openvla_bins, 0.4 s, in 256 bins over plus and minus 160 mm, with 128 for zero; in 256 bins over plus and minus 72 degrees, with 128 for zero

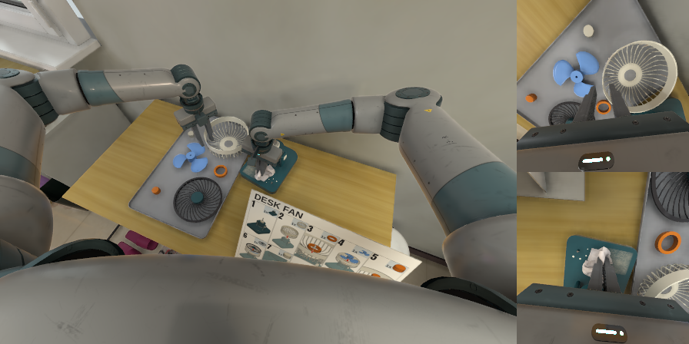R 10 -2 792, -1 49 87, -87 -43 23, 4. L -205 -125 789, 0 49 87, 80 -52 29, 32. Base. Head 6 60. Camera 1510, 0 -49 -87

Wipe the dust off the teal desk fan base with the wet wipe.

165 138 122 128 128 128 0 128 128 128 128 128 128 63 128 128 128 128 128
